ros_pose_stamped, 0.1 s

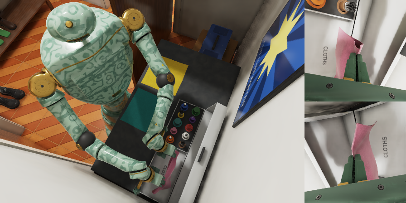R 647 -111 182, 48 22 -85, -77 -35 -53, 2. L 587 17 183, 48 21 -85, 77 35 53, 2. Base. Camera 657 -117 1299, -30 20 -93, 65 76 -5
right_pose: {position: {x: 0.6471, y: -0.1115, z: 0.1819}, orientation: {x: -0.809, y: 0.520, z: -0.148, w: 0.233}}
right_gripper: {position: 0.0022}
left_pose: {position: {x: 0.5873, y: 0.0173, z: 0.1828}, orientation: {x: 0.521, y: 0.808, z: 0.229, w: 0.150}}
left_gripper: {position: 0.0018}
base: {forward: 0.0000, left: 0.0000, turn_left: 0.000}

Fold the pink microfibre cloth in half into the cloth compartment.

right_pose: {position: {x: 0.6586, y: -0.1072, z: 0.1831}, orientation: {x: -0.803, y: 0.520, z: -0.159, w: 0.243}}
right_gripper: {position: 0.0030}
left_pose: {position: {x: 0.5996, y: 0.0236, z: 0.1821}, orientation: {x: 0.519, y: 0.805, z: 0.241, w: 0.156}}
left_gripper: {position: 0.0028}
